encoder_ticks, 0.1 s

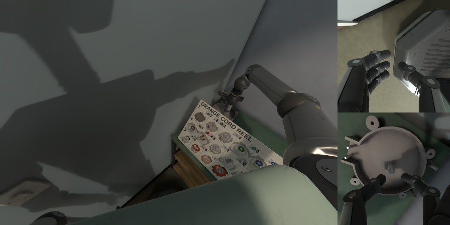R joints 59 52 -59 48 -76 -19 112, 579 -554 869, 7 -5 -100, 82 -56 9, 28, tips 0 -24 145, 23 102 129, 0 22 147, -23 102 129. L joints 19 25 -128 49 -1 -18 -146, 121 283 435, 1 -1 -100, 1 -100 1, 13, tips 0 17 145, 23 -15 147, 0 -15 147, -23 -15 147. Torso joints 818. Base. Head -14 52. Camera 127 -19 1538, 60 -15 -79, -24 -97 0
2719,2643,1379,2593,1179,1828,3320,28,0,-24,145,23,102,129,0,22,147,-23,102,129,2265,2328,597,2607,2042,1841,390,13,0,17,145,23,-15,147,0,-15,147,-23,-15,147,818,0,0,2048,1892,2637

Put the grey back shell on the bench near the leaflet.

2716,2636,1378,2587,1185,1827,3318,28,0,-23,146,23,103,130,0,22,147,-23,103,130,2265,2329,597,2607,2042,1841,390,14,0,17,145,23,-15,147,0,-15,147,-23,-15,147,818,0,0,2048,1892,2637
